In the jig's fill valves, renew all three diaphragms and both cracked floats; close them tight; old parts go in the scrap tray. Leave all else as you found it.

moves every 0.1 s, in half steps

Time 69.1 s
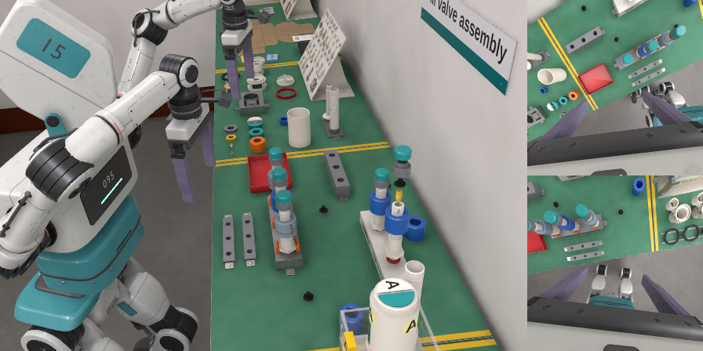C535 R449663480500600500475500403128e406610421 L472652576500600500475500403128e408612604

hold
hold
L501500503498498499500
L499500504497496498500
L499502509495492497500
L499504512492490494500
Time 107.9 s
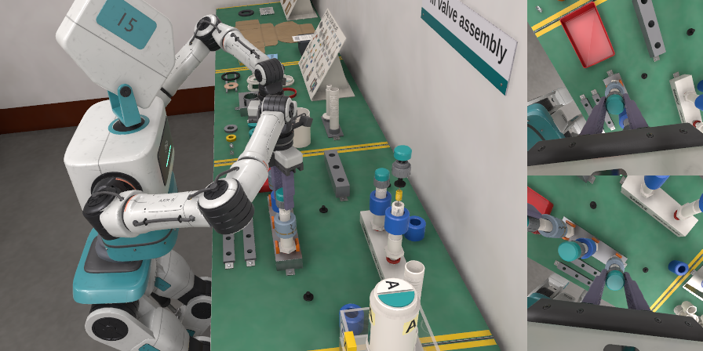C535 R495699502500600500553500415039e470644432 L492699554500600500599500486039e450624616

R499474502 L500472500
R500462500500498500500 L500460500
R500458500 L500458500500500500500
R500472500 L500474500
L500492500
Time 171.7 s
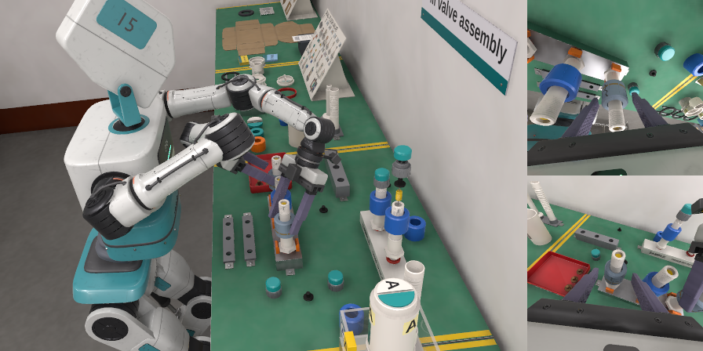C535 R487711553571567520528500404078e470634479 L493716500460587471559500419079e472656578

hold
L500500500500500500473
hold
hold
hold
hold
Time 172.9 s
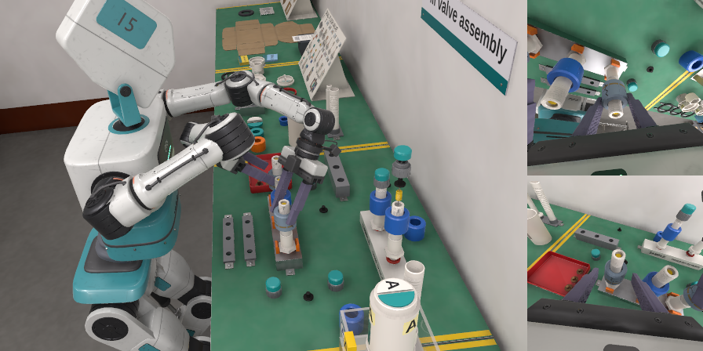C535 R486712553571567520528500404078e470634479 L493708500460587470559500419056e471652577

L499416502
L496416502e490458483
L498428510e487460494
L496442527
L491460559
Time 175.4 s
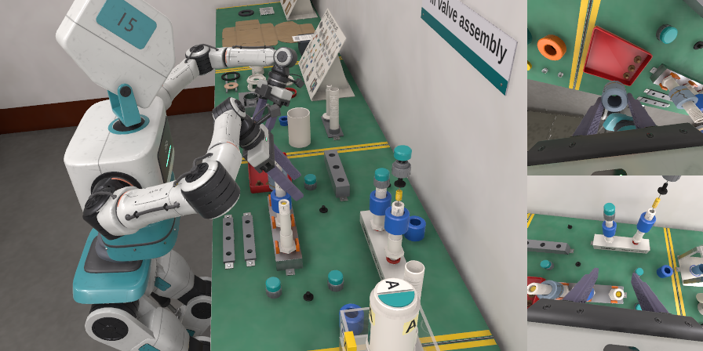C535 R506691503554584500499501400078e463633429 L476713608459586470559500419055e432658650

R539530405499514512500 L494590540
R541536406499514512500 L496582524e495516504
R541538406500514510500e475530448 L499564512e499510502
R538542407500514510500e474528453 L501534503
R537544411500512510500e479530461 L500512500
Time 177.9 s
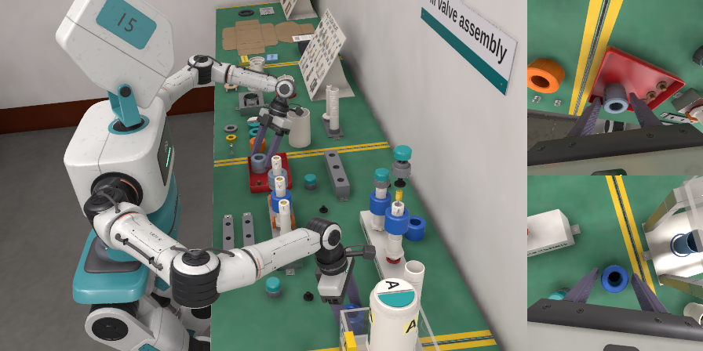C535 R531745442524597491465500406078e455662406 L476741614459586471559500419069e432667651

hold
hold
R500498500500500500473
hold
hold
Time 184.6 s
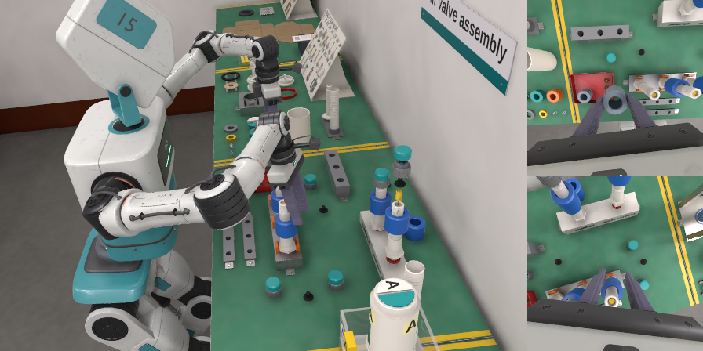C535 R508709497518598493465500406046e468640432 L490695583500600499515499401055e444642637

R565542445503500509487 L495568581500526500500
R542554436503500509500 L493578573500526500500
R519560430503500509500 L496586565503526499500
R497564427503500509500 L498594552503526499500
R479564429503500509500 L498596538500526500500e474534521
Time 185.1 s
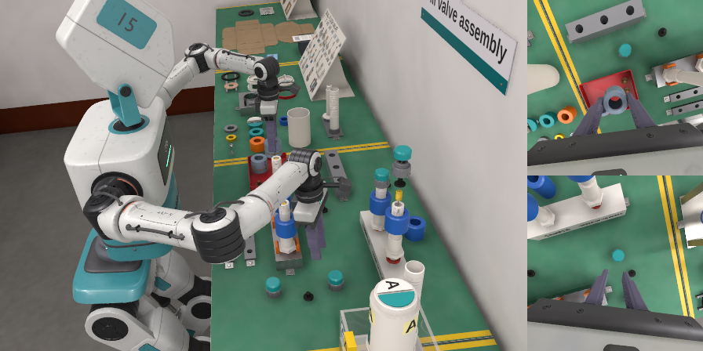C535 R514725478508600497465500406034e466651421 L489719601500600500489500401055e433655649

R466566433503500509500 L497588522500522500500
R462566439505500511500 L499570509501516498500
R469562457503500509500e477524467 L501538503501510498500
R481554475503500507500e490516486
R491530489
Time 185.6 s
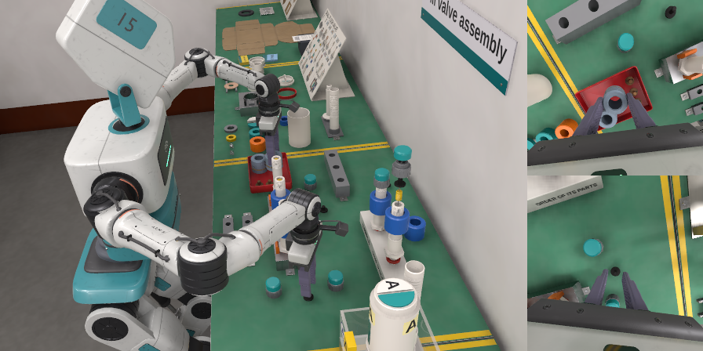C535 R507741466500600500466500406034e459659410 L489731603500600500478500402055e431660651

L500500500
R499500502
hold
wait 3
R502500501
hold
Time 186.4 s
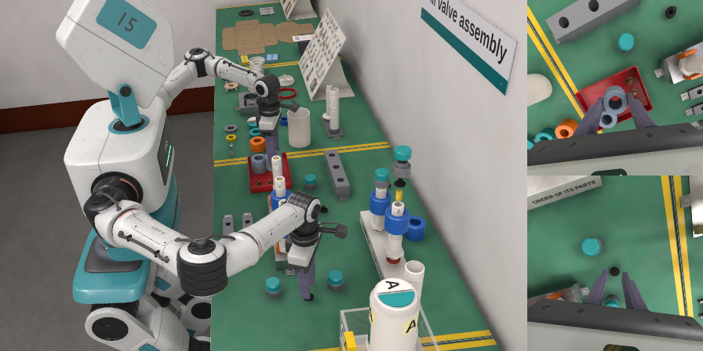C535 R507742466501600500465500406034e458659409 L489731603500600500479500402055e431660651

hold
hold
R502512501 L500524500
R502524501 L500548500
R502526501 L500546500
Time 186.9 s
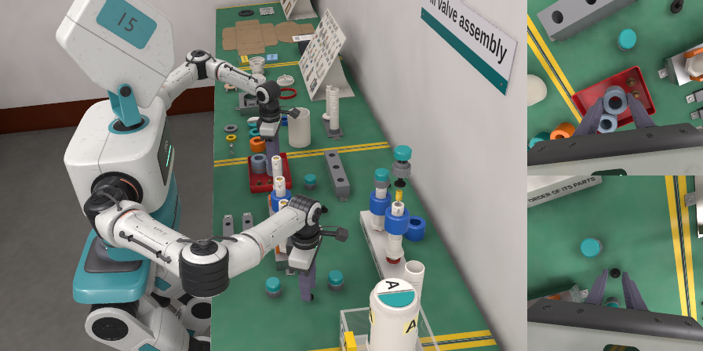C535 R507745466500600500466500406034e459661410 L489738603500600500479500402055e431662651

R501520498 L500528500
R501512498 L500514500
R500504500
hold
R500500500499500502473 L500502500500500500513
hold
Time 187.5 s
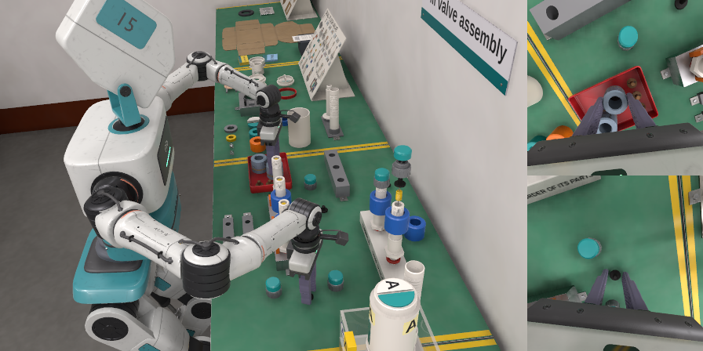C535 R507747466500600500465500406034e460662410 L489740603500600500478500402055e432663651

R500500500500500500500
hold
hold
hold
hold
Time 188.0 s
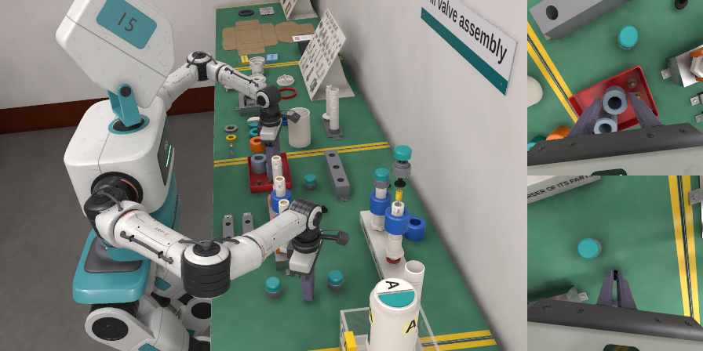C535 R507747466500600500465500406008e460662410 L489741603500600500478500402068e432663651

hold
R500496500 L500496500
R500480500500500500497 L500474500
R499462502 L501454498
R499438504 L506452495500510500500
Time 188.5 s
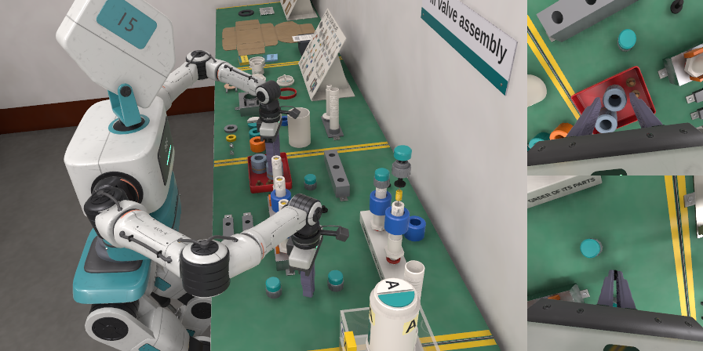C535 R507743466500600500466500406007e459660410 L489735603500600500479500402068e431662651

R498420510 L511462491500522500500
R495412518 L518462488500530500500
R492410526 L519458486500534500500e519478486
R489410534e505456518 L521456483500536500500
R486414541e509454526 L521458483500536500500
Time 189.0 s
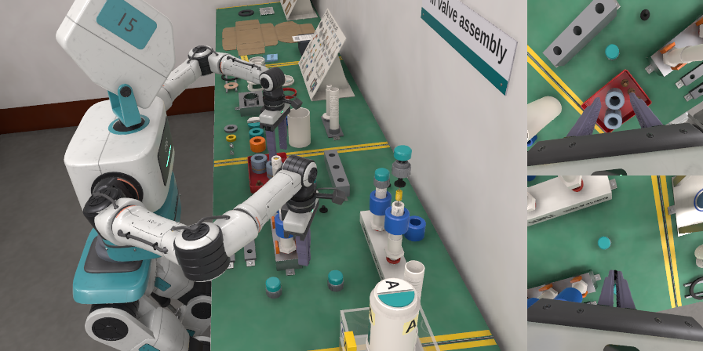C535 R505721471500600500465500406006e459650412 L493725600500600500455500411068e436657648

R483418549 L521458483500536500500
R481424555 L521460483500534500500
R481430562 L521466483500530500500
R478436567 L516476487500524500500
R476444573 L509486494500514500500
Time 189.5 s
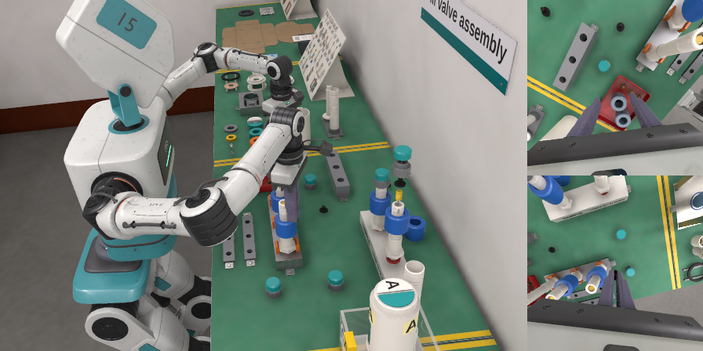C535 R500698488500600500466500406006e463640423 L499714595500600500428500431068e442653643

R476456576e514466556
R482484561e511478544
R487508540
R494512520 L501500498
hold
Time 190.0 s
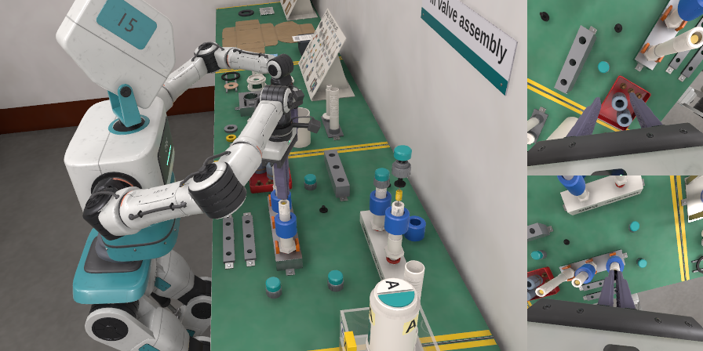C535 R495694502500600499465500406006e467635434 L499713594500600500426500432068e442653642

hold
hold
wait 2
R499502497
hold
hold
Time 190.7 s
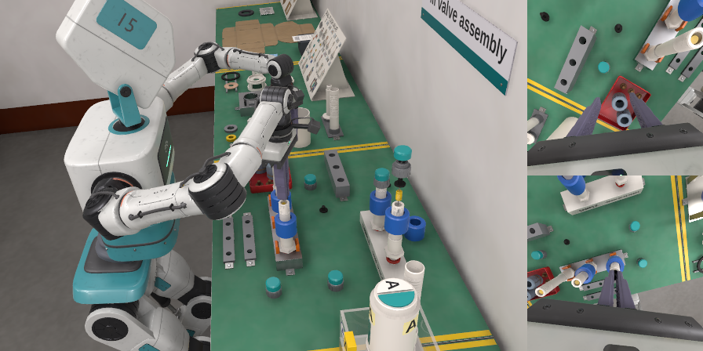C535 R495694502500600500466500406006e466635433 L499713594500600500426500432068e442653642

hold
R500508500
R500516500
R500520500
R500520500
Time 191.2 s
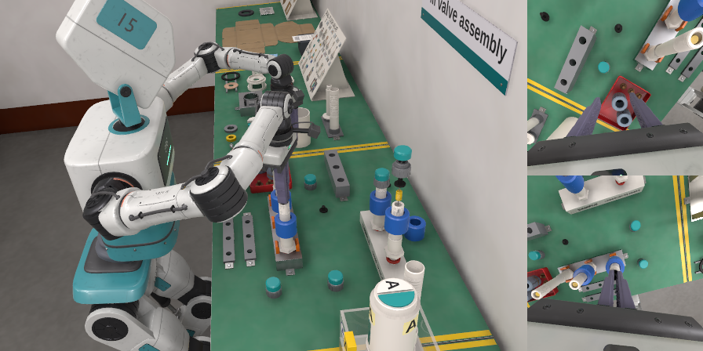C535 R495697502500600500466500406006e467637433 L499713594500600500426500432068e442653642

R500520500
R500522500
R500524500
R501522498
R501514498
R501504498
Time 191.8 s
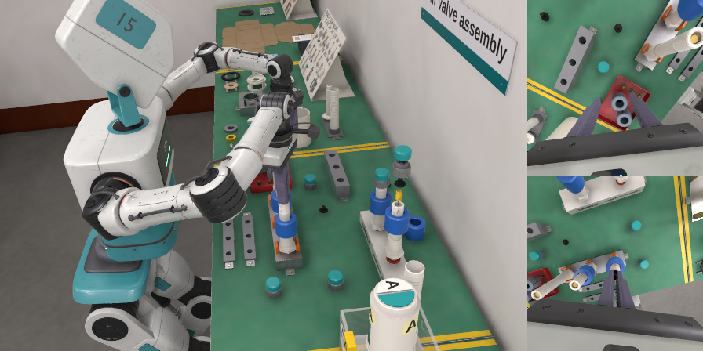C535 R495697502500600500465500406006e467637433 L499713594500600500426500432068e442653642

R500496500
R500488500
R500486500
hold
hold
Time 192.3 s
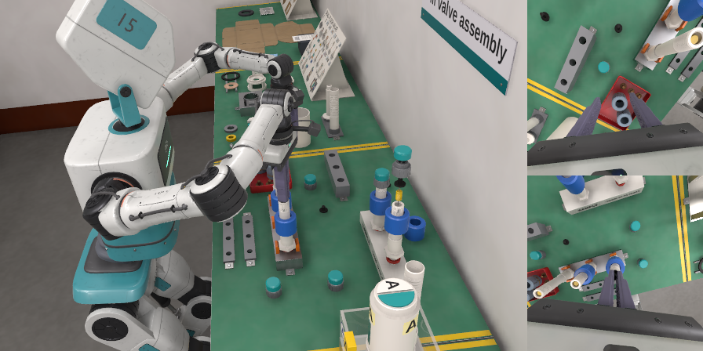C535 R496696502500600500466500406006e467637433 L499713594500600500426500432068e442653642

hold
R500508500
R500516500500500500514
R500512500
hold
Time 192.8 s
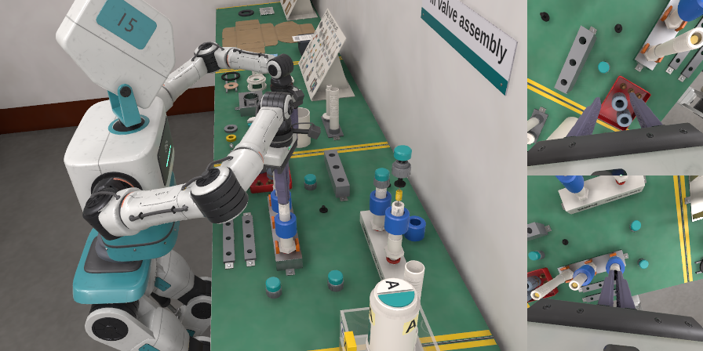C535 R495697502500600500465500406006e467637433 L499713594500600500426500432068e442653642

hold
hold
hold
R500500500500500500497
hold
R500496500
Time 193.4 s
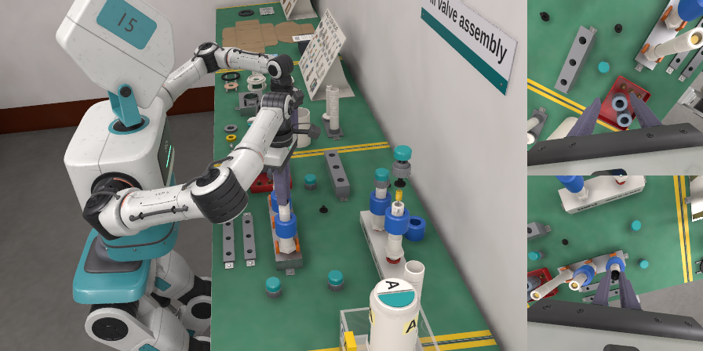C535 R495698502500600500465500406018e467637433 L499713594500600500426500432068e442653642

R500472500
R500446500
R500448500e491474506
R500466500e492480504
R500484500500500500503
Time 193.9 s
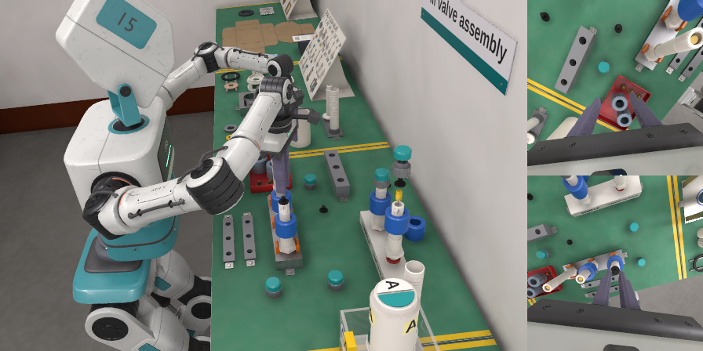C535 R495687502500600500465500406018e466633434 L499713594500600500426500432068e442653642

hold
R500500500
hold
hold
hold
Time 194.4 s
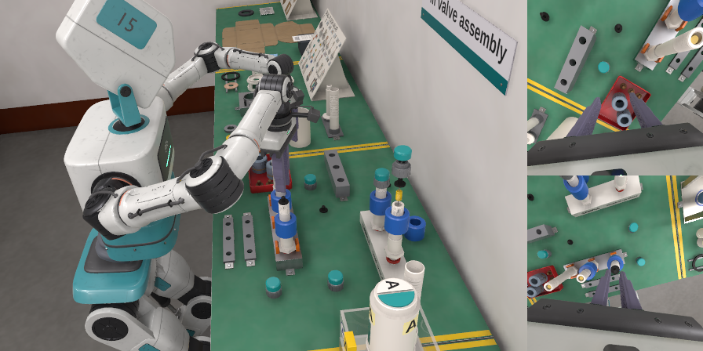C535 R495687502500600500465500406021e466632434 L499713594500600500426500432068e442653642

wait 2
B500500497
B500500486
B500500472
R499500497 B500500458
R499500497 L501500498 B500500446
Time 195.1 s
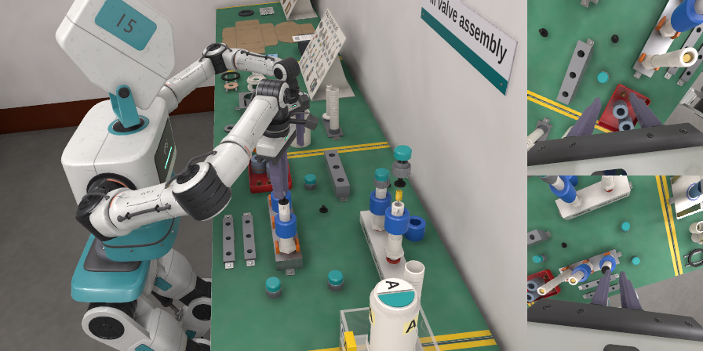C535 R494687493500600500458500409021e458632428 L505713585500600500421500438068e452653638

R499500497 L501500498 B500500437
L499500497 B500500432
L499500497 B500500430
B500500432
B500500436
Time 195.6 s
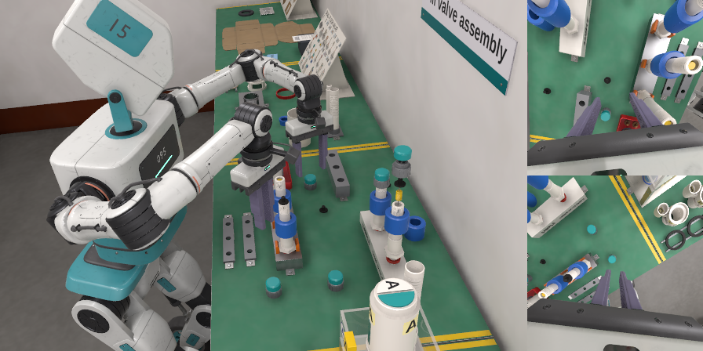C535 R483687466500600500436500423021e432632412 L517713552500600500408500461068e480653616

B500500443
B500500454
L501500503 B500500467
B500500481
R501500503 L501500503
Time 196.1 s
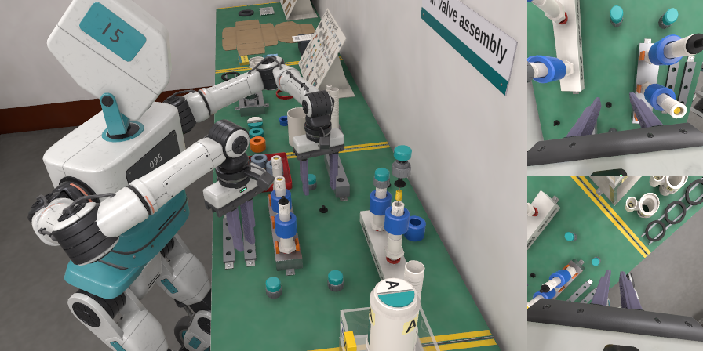C535 R472687451500600500425500434021e414633406 L520713531500600500403500476068e493653600

R502500504 L501500503
hold
hold
hold
L509474501490498498500
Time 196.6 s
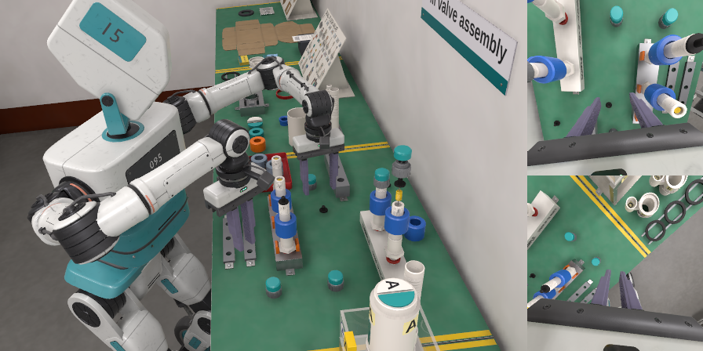C535 R473687452500600500425500434021e414632407 L521713531500600500403500476068e493653601

L524454504479498495500
L551460514473498493500
L576482521470496491500
L586506523466496489500
L588520520466496489500
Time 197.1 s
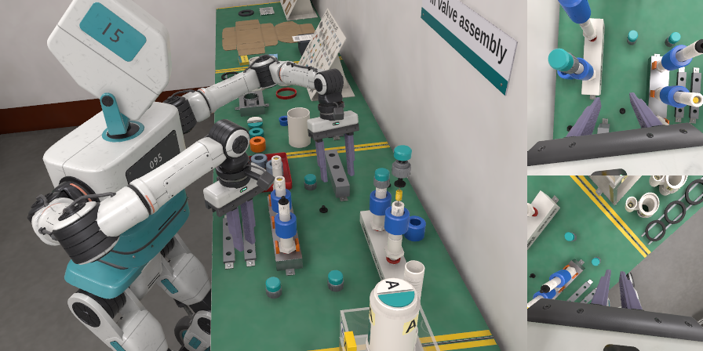C535 R473687452500600500425500434021e414632407 L536706535507596474404500473068e488657612

L588530517466496489500
L586538513466496489500
L584542509466496489500e490526515
L581544505465496488500
L580548500465496488500
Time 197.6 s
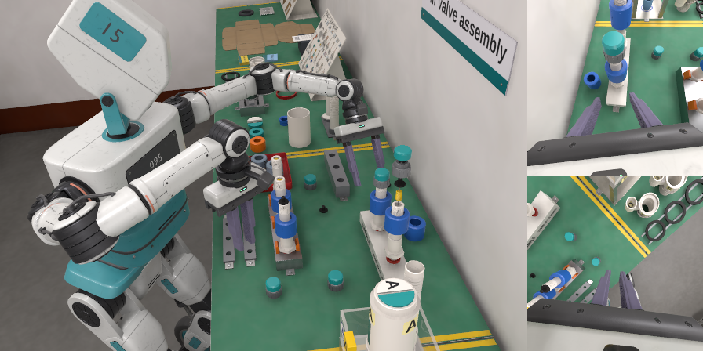C535 R473687452500600500425500434021e414632407 L560716538517582445405499470068e486665616

L578552493466496489500
L574554481468496487500
L568554469468494487500
L551546462471494489500
L533536462478496490500
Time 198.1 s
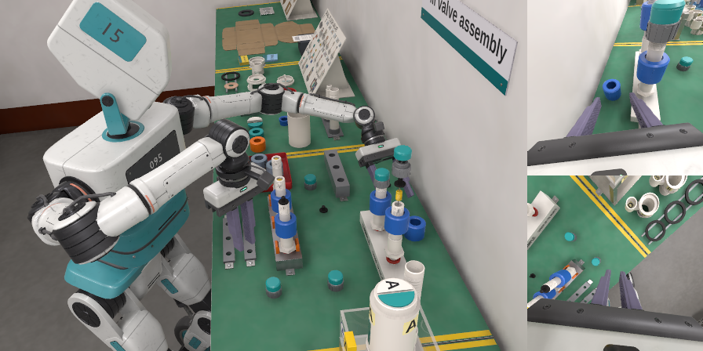C535 R473687452500600500425500434021e414632407 L579730533527559424406499466068e490679608

L515520474487498494500
hold
L499500497
hold
hold
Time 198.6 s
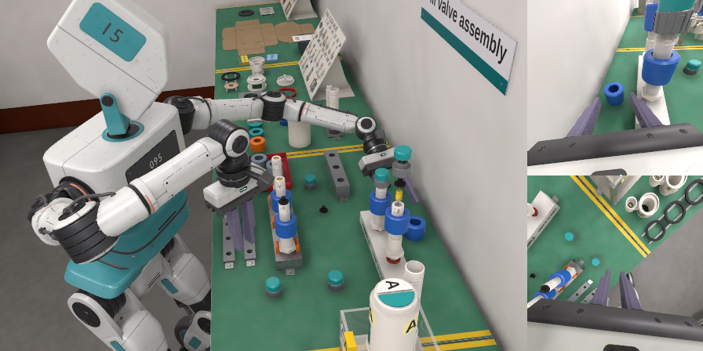C535 R473687452500600500425500434021e414632407 L581733530529554421406500465068e491683605

hold
L507512486
L515524471
L517532461
L518532457
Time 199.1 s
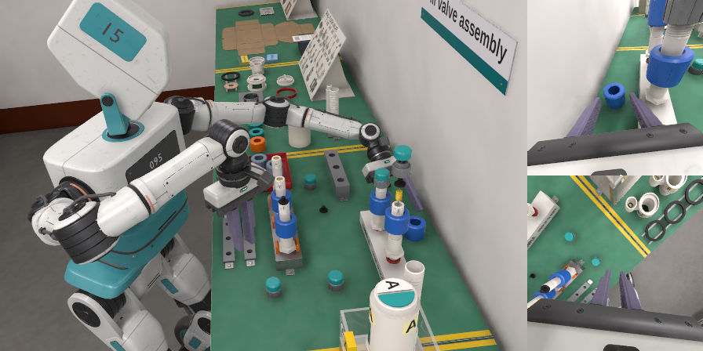C535 R473687452500600500425500434021e414632407 L583737525529554421406500466068e493686598

L517532454
L516530455
L513524463
L510518475
L506510487
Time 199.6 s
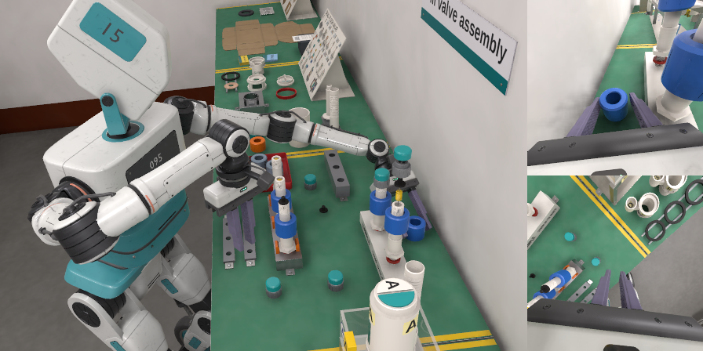C535 R473687452500600500425500434021e414632407 L587745514529554421406500466068e496690582

hold
hold
L501500503500500500484
hold
hold
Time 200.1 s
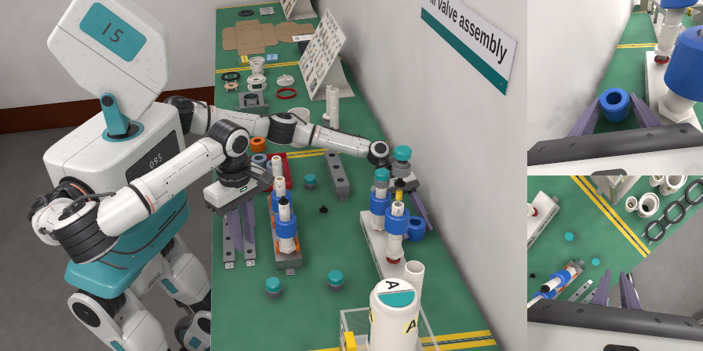C535 R473687452500600500425500434021e414632407 L587745514529554421406500466057e497690581

hold
L500496500500500500494
L496484509
L493472524e497478549
L486464541e491474569
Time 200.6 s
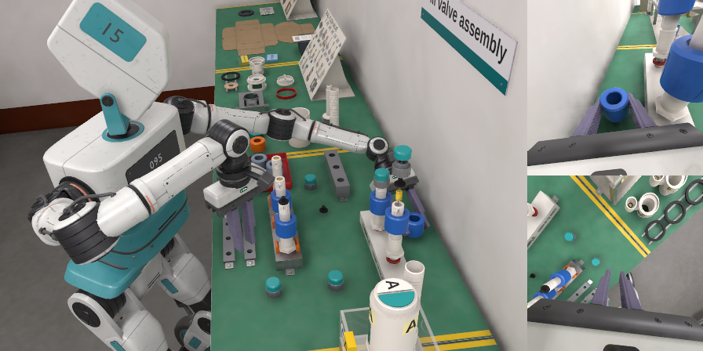C535 R473687452500600500425500434021e414632407 L587742516529554421406500465055e496688586

L480460554
L476458559
L472458558500502500500
L459458549500508500500
L441458537500514500500
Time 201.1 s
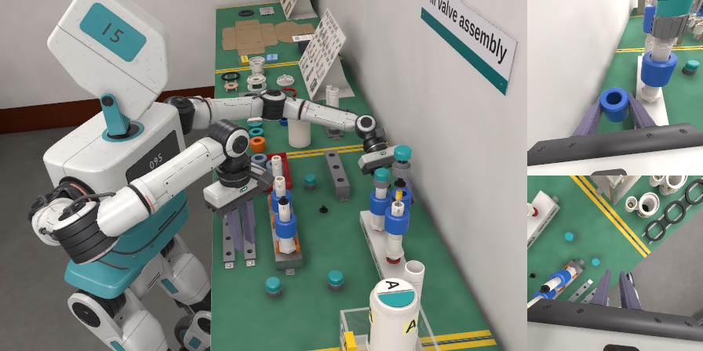C535 R473687452500600500425500434021e414633407 L580732530529554421406500466055e490681607

L419458519499518502500
L400458504499522502500
L393460489500522500500e458472556
L394462478500522500500e465474544
L399464464499524502500e476482527
